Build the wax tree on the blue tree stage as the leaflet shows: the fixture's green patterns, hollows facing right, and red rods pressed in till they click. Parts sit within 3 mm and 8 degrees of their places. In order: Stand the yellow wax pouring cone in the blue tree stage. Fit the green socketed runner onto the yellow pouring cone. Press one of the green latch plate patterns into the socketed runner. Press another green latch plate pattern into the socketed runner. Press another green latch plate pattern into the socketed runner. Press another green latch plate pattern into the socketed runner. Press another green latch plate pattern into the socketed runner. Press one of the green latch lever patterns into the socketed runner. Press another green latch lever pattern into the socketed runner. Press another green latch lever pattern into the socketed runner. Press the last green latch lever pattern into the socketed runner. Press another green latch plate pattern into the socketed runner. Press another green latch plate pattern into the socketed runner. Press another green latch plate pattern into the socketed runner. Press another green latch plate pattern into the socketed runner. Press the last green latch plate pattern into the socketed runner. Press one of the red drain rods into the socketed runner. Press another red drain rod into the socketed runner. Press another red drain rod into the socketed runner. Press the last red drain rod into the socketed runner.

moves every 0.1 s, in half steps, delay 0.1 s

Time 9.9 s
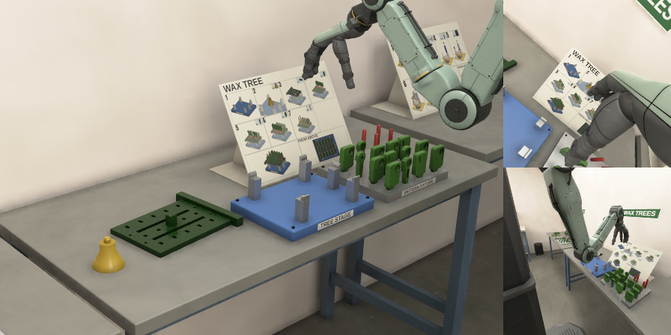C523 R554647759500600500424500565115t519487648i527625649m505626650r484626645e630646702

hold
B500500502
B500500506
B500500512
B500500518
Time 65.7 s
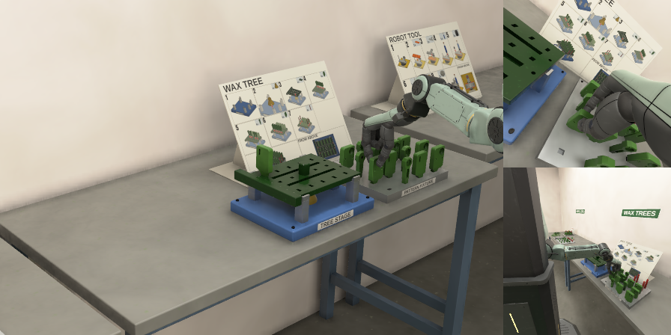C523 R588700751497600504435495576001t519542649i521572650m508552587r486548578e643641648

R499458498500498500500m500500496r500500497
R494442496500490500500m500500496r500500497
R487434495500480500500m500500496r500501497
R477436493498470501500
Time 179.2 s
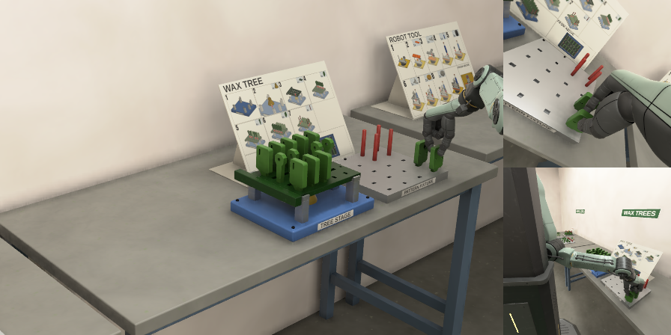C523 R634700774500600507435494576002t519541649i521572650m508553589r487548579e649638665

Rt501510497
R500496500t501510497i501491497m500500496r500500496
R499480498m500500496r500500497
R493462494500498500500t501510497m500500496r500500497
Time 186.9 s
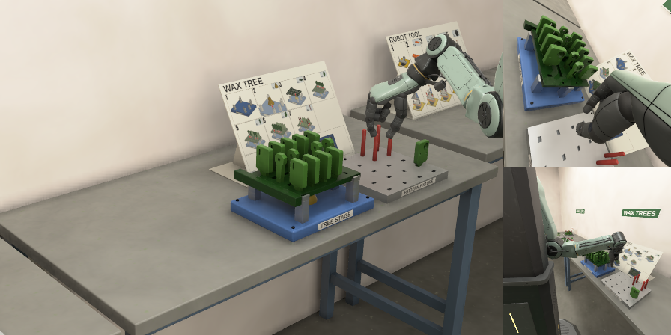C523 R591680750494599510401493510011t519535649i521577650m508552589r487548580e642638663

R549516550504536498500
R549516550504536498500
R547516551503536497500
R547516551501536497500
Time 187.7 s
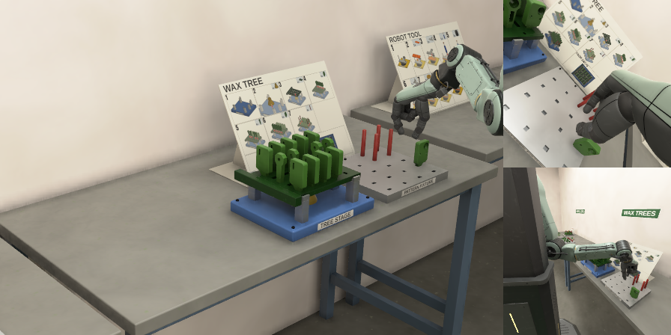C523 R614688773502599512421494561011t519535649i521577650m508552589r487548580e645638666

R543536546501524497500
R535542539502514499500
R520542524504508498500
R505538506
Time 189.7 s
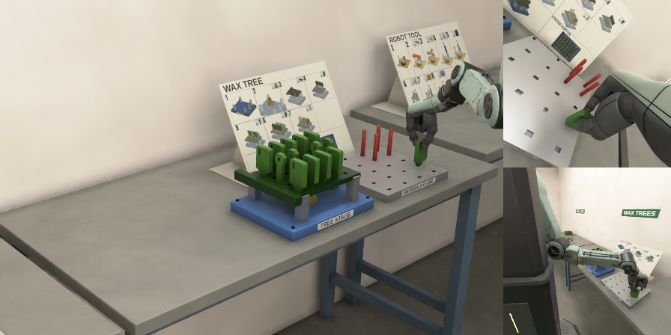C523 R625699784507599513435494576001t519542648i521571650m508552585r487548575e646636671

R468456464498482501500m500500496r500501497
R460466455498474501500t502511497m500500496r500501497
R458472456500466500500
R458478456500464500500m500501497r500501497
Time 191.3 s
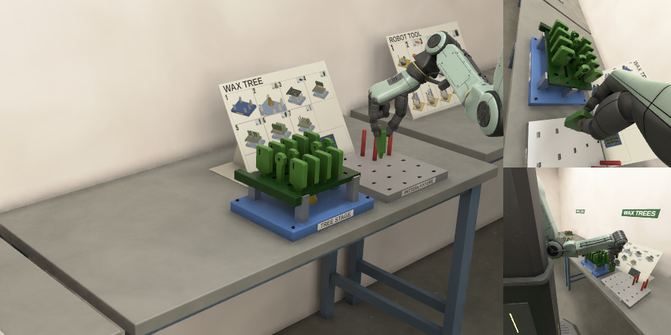C523 R588678745493599513401495487002t520542648i522571651m508554576r487552567e640638665

R455486455498462501500
R455486455498464501500
R455486455498464501500
R455488455498464501500
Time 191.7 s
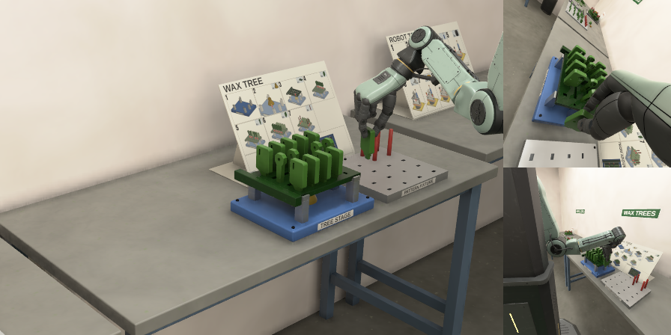C523 R579675736491599511407495463002t520542648i522571651m508554576r487552567e637637666

R454490453498466501500
R453494451498472501500
R457500454498480501500t503511497
R471512469
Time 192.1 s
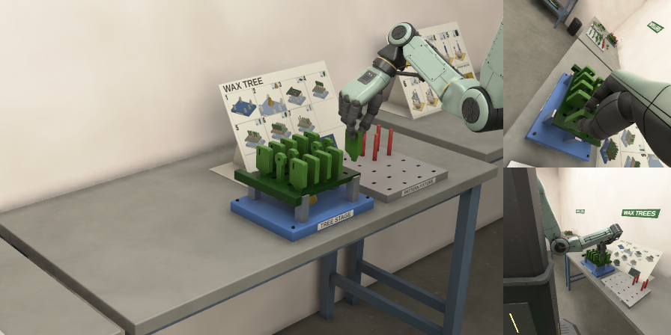C523 R569673725488599508419495441002t520542648i522571651m508554576r487552567e633636667

R486522484
R498516495
R500506500
hold
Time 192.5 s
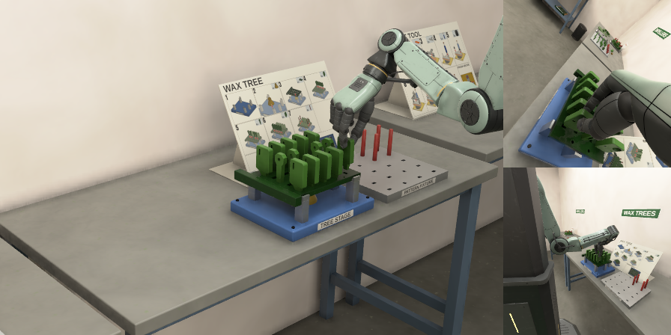C523 R564676721488599507422495438002t521542648i522571651m508554576r487552567e632637666

hold
R502506499500494504500
R504512500501490506500
R503514501499492503500
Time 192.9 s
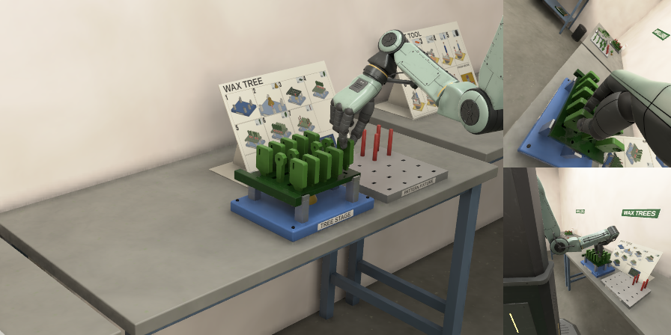C523 R564677721486599506423493436002t521542648i522571651m508554576r487552567e632636666

R501514502
R500508500500500500500
hold
hold
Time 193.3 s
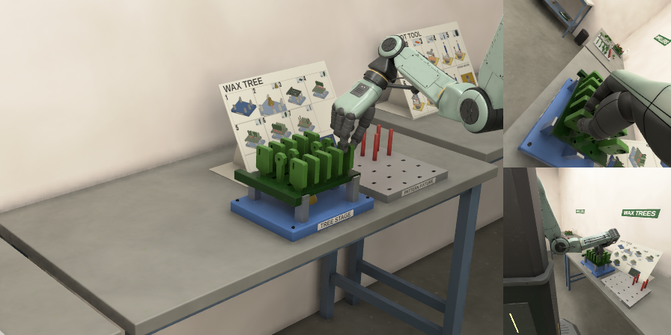C523 R565680721485599505425492434002t521542648i522571651m508554576r487552567e632636666

hold
R500504500t502513496i502486495r500499501
R500508500t503522492i504477491m500499501
R500510500t504530488i505470487
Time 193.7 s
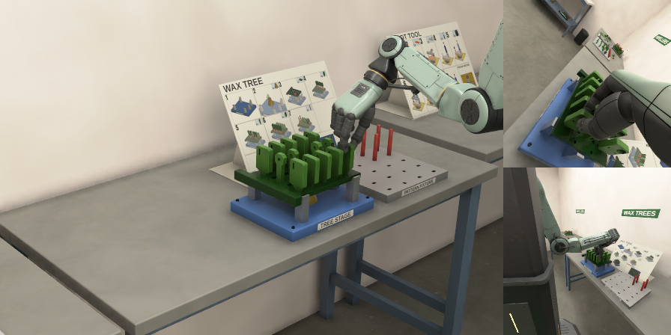C523 R565680721485599506425492434002t521542648i522571651m508554576r487552567e632636666

R500512500
R502516499m500500499
R500520500r500501499
R500520500
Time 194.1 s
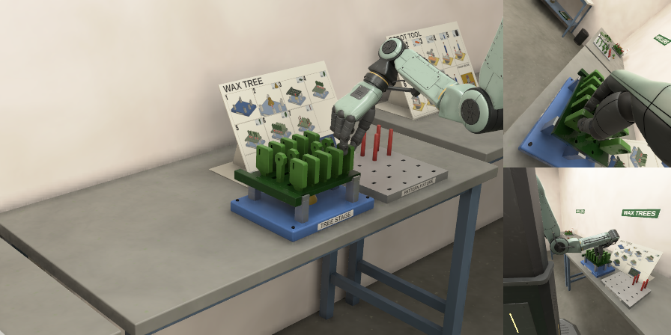C523 R565681721484599506425492434000t520543648i522570650m508554577r487551568e632636666

Rt503529488
hold
hold
R498514501t502515495i503484494
R498508501t501500500i500499500
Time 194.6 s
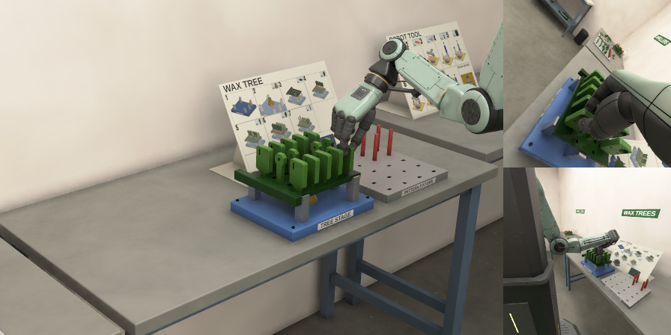C523 R565682721484599506425492434000t519543648i521571650m508554576r487552567e632636666

R498504501t500499500i500501500
R498500501
R500498500t500499500
R500496500i500500499
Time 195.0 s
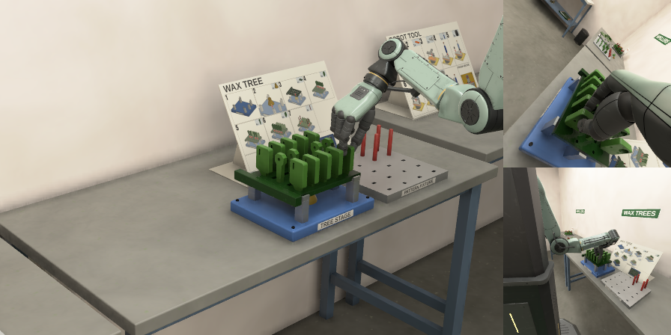C523 R565682721485599505425492434003t519541648i521573651m508554576r487552567e632637666

R500492500t500496500i499504500m500500501r500500501
R500484500t500494500i499505499m500500502r500498505
R502472505t500495500i499504500m500499508r500499506
R506464513500502500500t500498500i500501500m500499506r500499506
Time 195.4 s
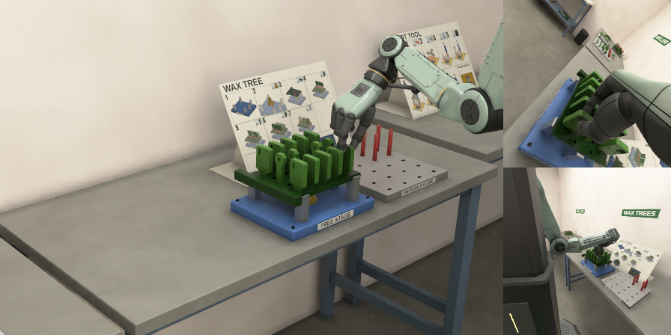C523 R565679721485599506425492434010t519536648i521577650m508554577r487551570e632636666

R513470534499512498500m500497506r500499506
R520484553497522497500m500498505r500498505
R524496562497530499500r500498504
R526504561499534498500
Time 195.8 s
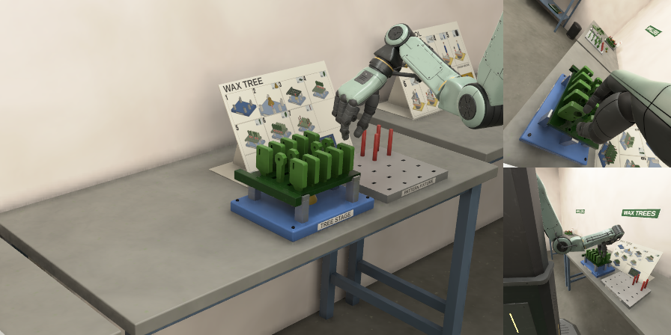C523 R569674732486599506416492446009t519535648i521577650m508550586r487549578e632635671

R525508559498536496500m500501502
R522512558497536497500r500500501
R522514558499536498500
R524516557499536498500m500501502
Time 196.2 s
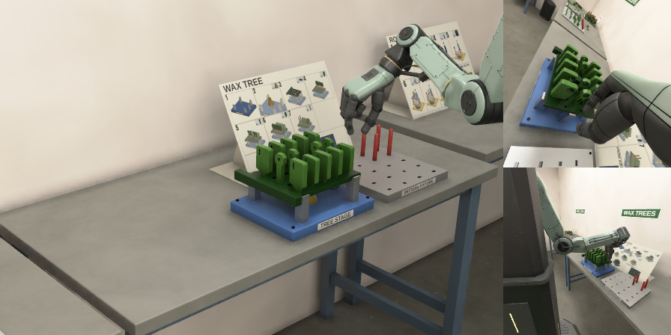C523 R574676743490599507406492468010t519535648i521577650m508551588r487548579e634634674

R524516557497536499500
R522514558499536498500
R523514560499536498500
R522516558497534499500
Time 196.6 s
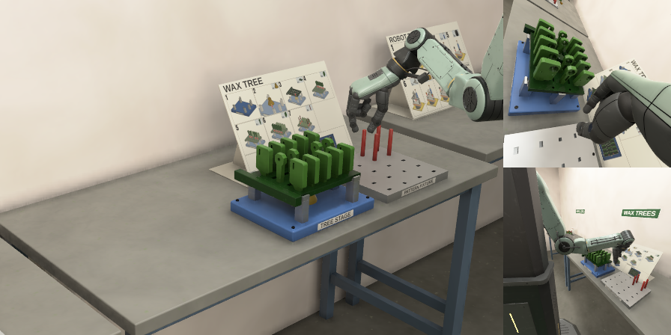C523 R579679757493600507400493496010t519535648i521577650m508552590r487548580e636633676

R524516557497536499500
R524516557500536500500
R524516557500536500500
R522516558498536501500
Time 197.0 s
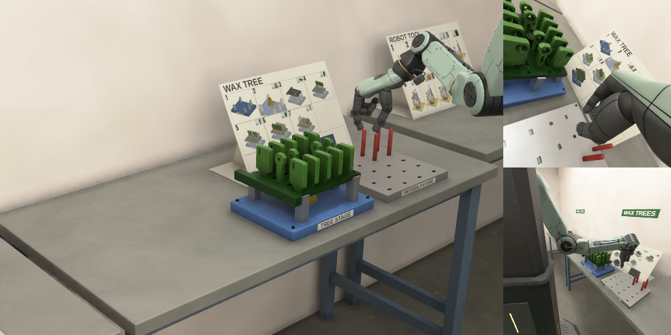C523 R585683770495600505403494523010t519535648i521577650m508552590r487548580e637632680

R522516558498536501500
R522518558498536501500
R524522557498536501500
R523526555500534500500
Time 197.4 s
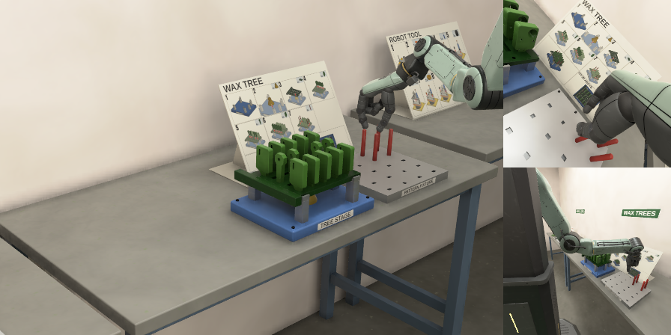C523 R590687783495600503413494549010t519535648i521577650m508552590r487548580e637629685

R521536550500526500500
R516542545500516500500
R511544528502508499500
R503538507
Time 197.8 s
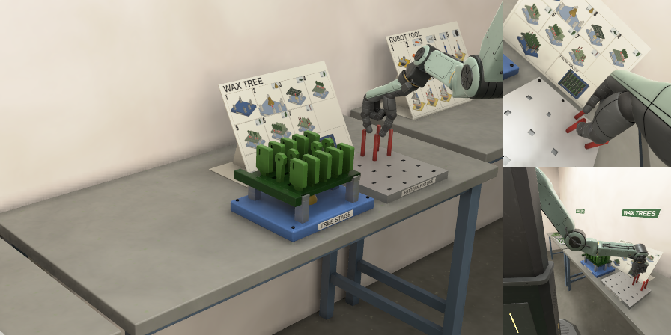C523 R594695793495600503423495563010t519535648i521577650m508552590r487548580e637625692

R499522498
hold
hold
hold
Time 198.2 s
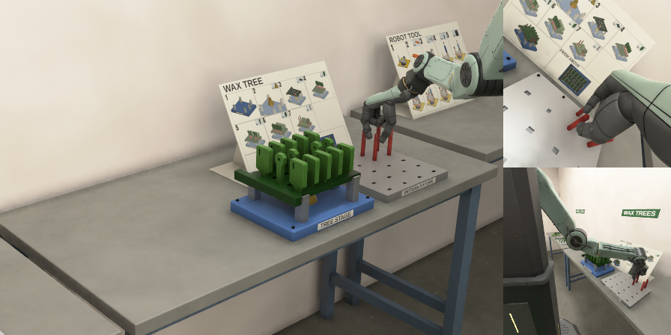C523 R594699794496600504423494563010t519535648i521577650m508552590r487548580e637624694

R503500501i500498500
Rt500504500i500495500
R502500499i500495500
Ri501495500
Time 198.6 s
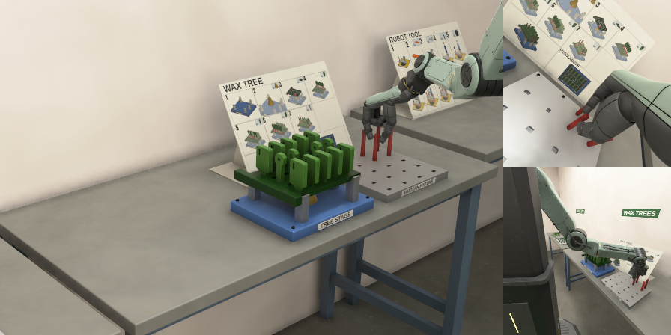C523 R595699794496600504423494563006t519537648i521574650m508552590r487548580e637625694

Rt500503500i501495500
Rt500503500i501495500
Rt500503500i500495500
Rt500501500i500498499
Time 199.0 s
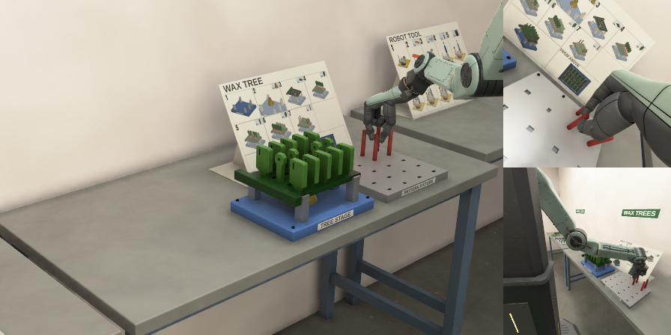C523 R595699794496600504423494563001t520540649i522569651m508552590r487548580e637625693

Rt501504499i501494498m500500498r500500498
R500496500t501509497i502491496m500499496r500500496
R500478500t501510497
R499456498t501510497i502490497m500500496r500500496
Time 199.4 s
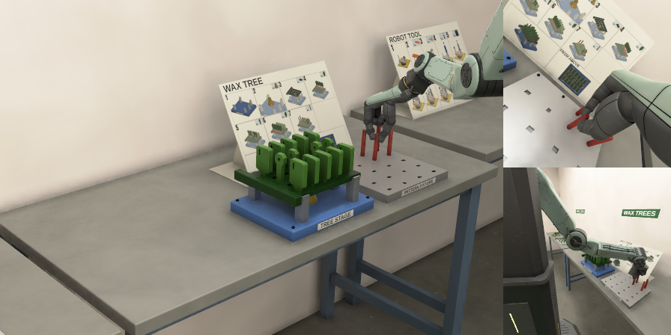C523 R595698794496600504423495563000t520541648i522567650m508551587r487548577e637625693

R490436487i501490497m500500496r500500497
R477426473m500500496r500500497
R460430455m500500496r500501497
R444436440
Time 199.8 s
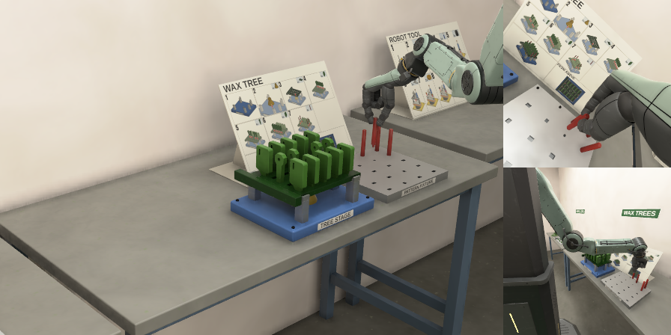C523 R591684790496600504423494563000t519541648i522567650m508551582r487548573e637627689

R436442432m500500496r500501497
R433446430
R432450428m500501497r500501497
R431452426498502501500
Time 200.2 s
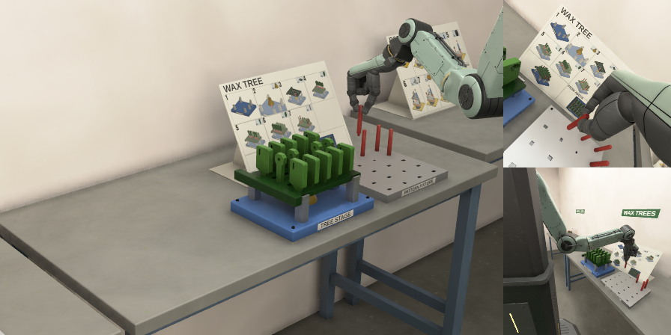C523 R575669773496600505423494563000t519541648i522567650m508552578r487550569e633633676

R431452426
R431452426m500502499r500501499
R432452428
R432450428
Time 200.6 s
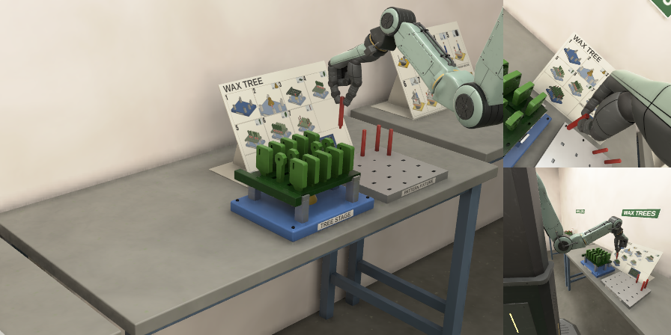C523 R562660758496600504424494564000t519541648i522567650m508554576r487551567e630635670

R432450428
R432452428
R433450430
R433450430497502499500
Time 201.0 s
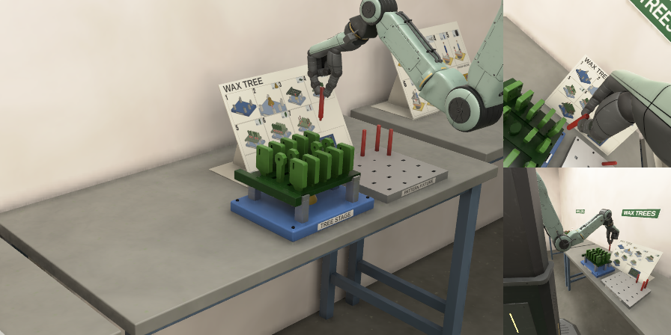C523 R547649742496600504424494564000t519541648i522567650m508554576r487551567e624635666

R432450428
R432452428
R432454428
R431462426
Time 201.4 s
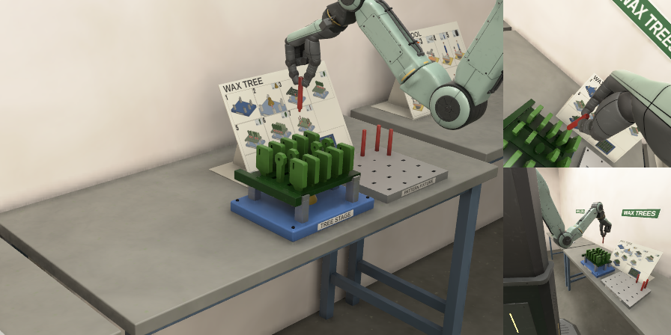C523 R532638726496600504424495565000t519541648i522567650m508554576r487551567e615633664

R431490426500500500500
R436526432
R449560446
R466588463
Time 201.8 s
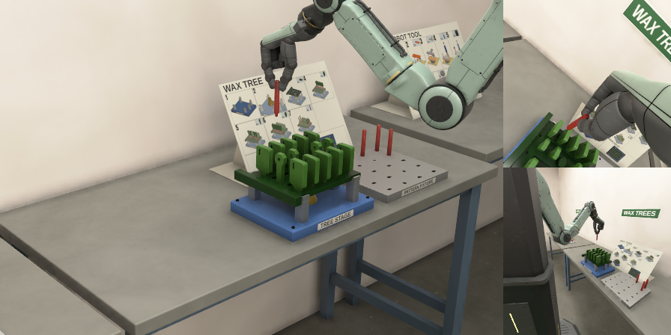C523 R517639711497600504425495566000t519541648i522567650m508554576r487551567e607631660

R482604480
R491608491
R498602495
R501590497
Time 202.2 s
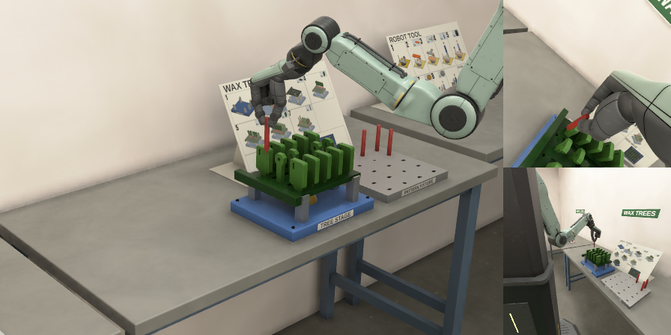C523 R513664706497600503425496565000t519541648i522567650m508554576r487551567e614635653

R503570501
R503550501
R501526502
R501506502
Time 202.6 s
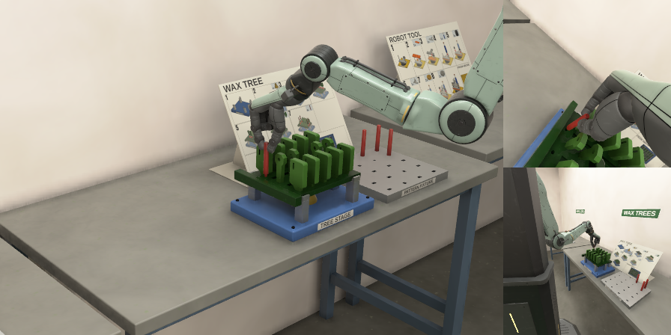C523 R513675706497600504424495565000t519541648i522567650m508554576r487551567e617636652

hold
hold
R501504502
R502508504
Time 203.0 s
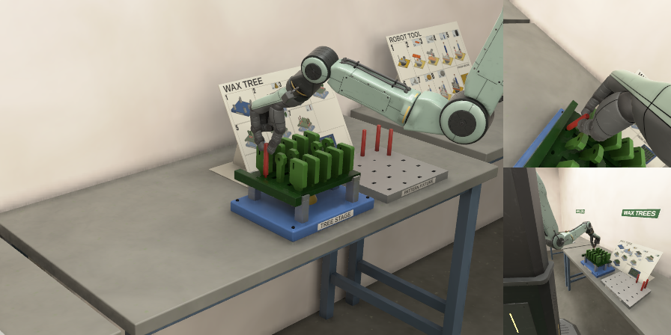C523 R513675706496600504425495565000t519541648i522567650m508554576r487551567e617636652

R501510502
R500508500
R500508500
R502510499
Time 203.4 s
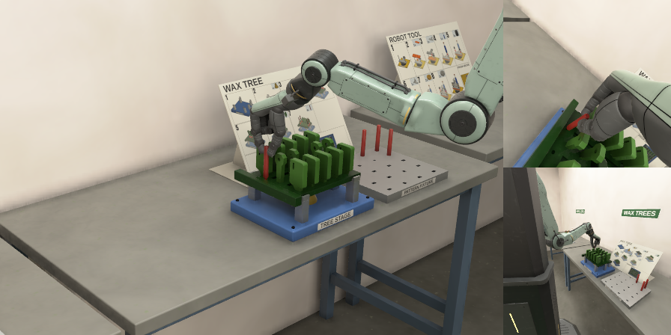C523 R513677707496600504425495565000t519541648i522567650m508554576r487551567e617636652

R502506499500502500500
hold
hold
R500504500t502513496i502488496r500500501
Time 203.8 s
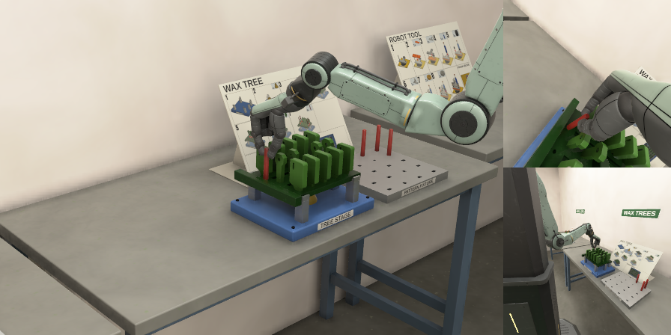C523 R513678707496600504425495566000t519541648i522567650m508554576r487551567e618636652

R500508500t503522492i504479491m500499501
R500510500t504529488i505472487
R500512500i505472487
R502516499m500500499
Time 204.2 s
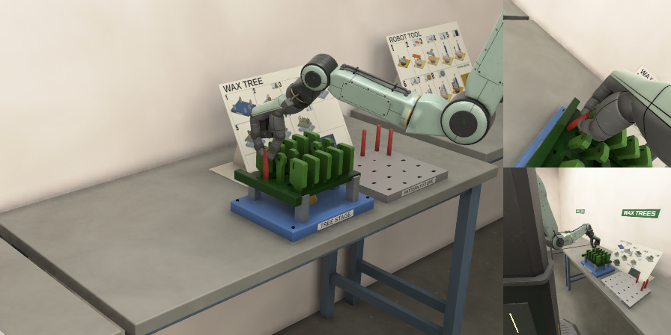C523 R513680707496600504425495566000t519543648i523567650m508554577r487551568e618636652

R502522499t505527489r500500499
hold
hold
R502514499t504521493i503478491
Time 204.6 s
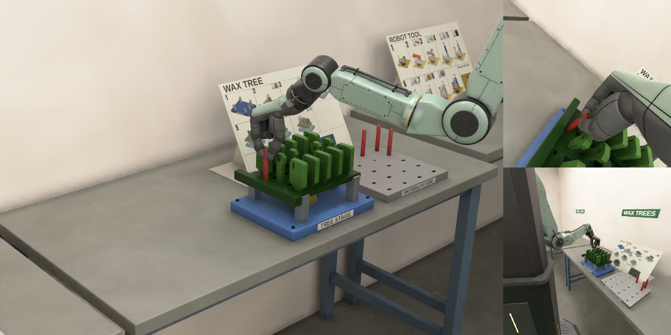C523 R513680707495600504425494566000t518543647i522567650m508554576r487551567e618636652

R502508499t501507498i501492498
R502504499t501500500i501500500
R502502499t500499500i501500500
R502500499i500501500
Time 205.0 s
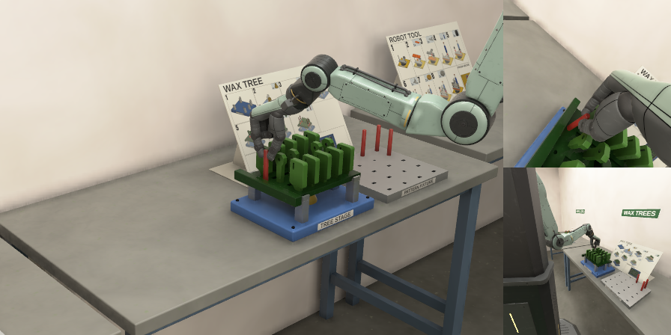C523 R513680707496600504425495566001t518541648i522568650m508554576r487551567e618637651

R502498499t500500499
R500494500t500498499i499503499
R501486502t501494500i499508499m500499503r500499504
R504466505t501494501i499508499m500500505r500499506
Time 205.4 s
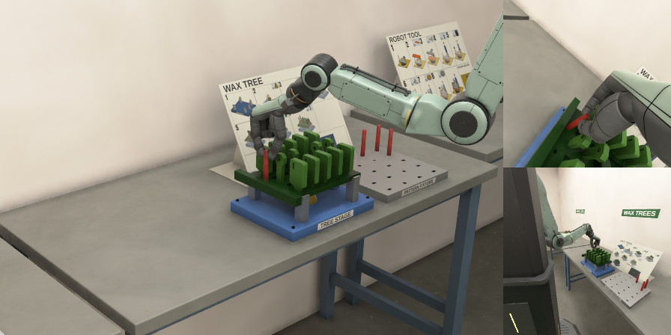C523 R513679707496600504425495566003t518539647i522570650m508554576r487551567e618637651

R511450510t501496501i499505500m500497507r500499507
R530450532t501500501m499499508r500499507
R552462556498502501500m499501505r500499506
R565482569m500502504r500499504
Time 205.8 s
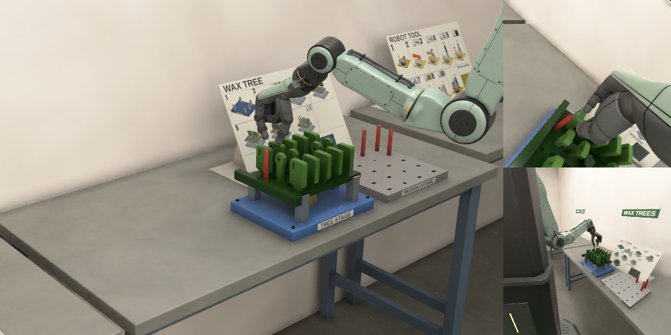C523 R518669712496600504425494566010t519535648i521577650m508551585r487549576e618636653

R572500577500502500500m500500503
R575510578502504499500m500500503
R574514576m500500502
R572516577499504498500r500500501
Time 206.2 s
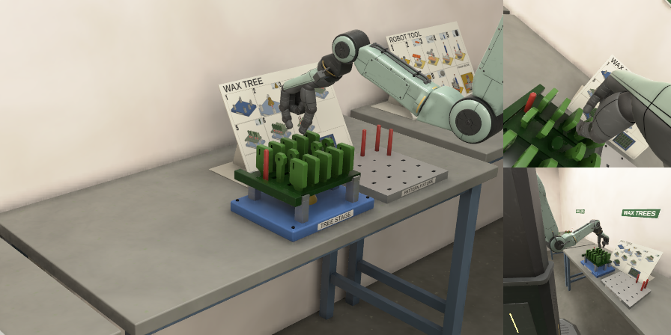C523 R534669729496600504427494568010t520536649i521577650m508552588r487549579e624637656

R573516579500506500500m500500501
R573516579502504499500
R574516576502504499500
R574516576502504499500
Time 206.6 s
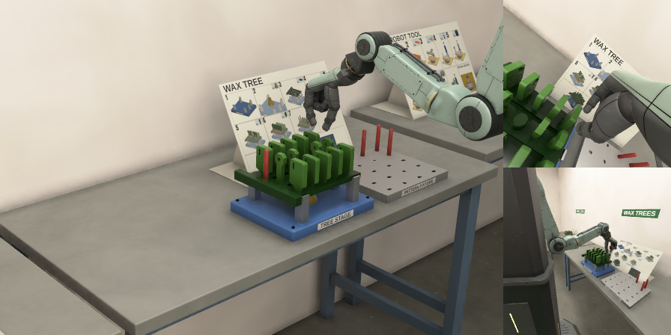C523 R551673746496600503429495570010t520536649i521577650m508552589r487549580e629638660

R574516576502504499500
R572516577
R572516577501504497500
R572516577
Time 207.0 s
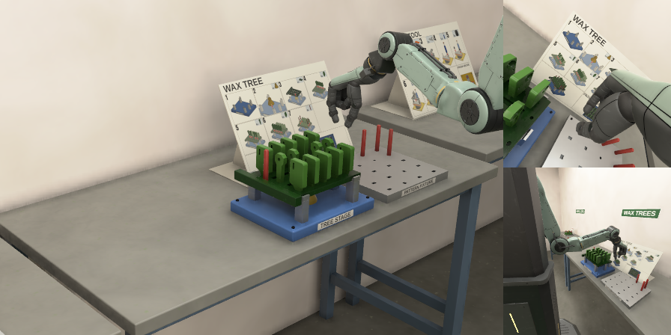C523 R567676763496600504430494571010t520536649i521577650m508552589r487549580e632636666

R572516577500504500500
R574516576500506500500
R574516576
R574516576502504499500
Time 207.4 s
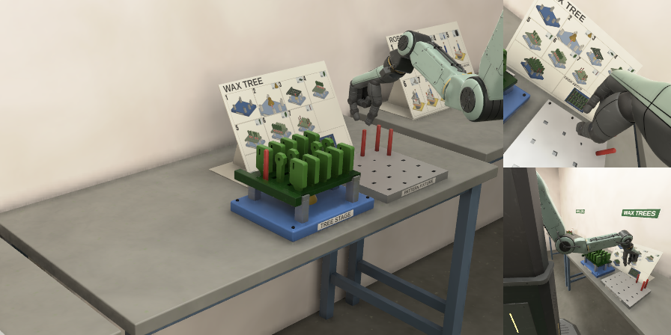C523 R584680780496600503433495574010t520536649i521577650m508552589r487549580e634633676

R572520577502504499500
R572526575502504499500
R566534569
R554548555502502499500
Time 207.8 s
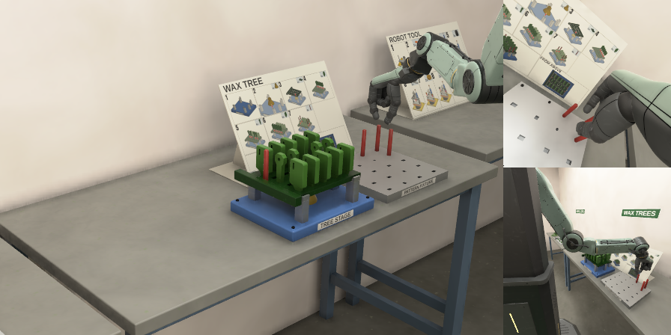C523 R600686797496600503434495575010t520536649i521577650m508552589r487549580e638627689

R538556540
R517552519
R504540505
R499524498
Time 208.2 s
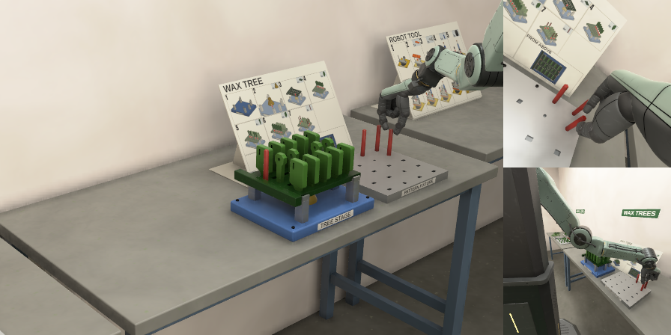C523 R607697805496600503435495576010t520536649i521577650m508552589r487549580e640620700

hold
hold
hold
hold
Rt500503500i500498500
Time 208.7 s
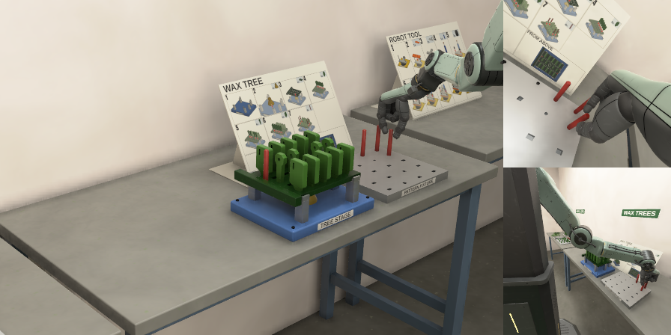C523 R607699805497600504435495576010t520536649i521577650m508552589r487549580e640620700

Rt500505500i501497500
Ri501497500
Rt499504500i500497500
Rt500504500i500497500
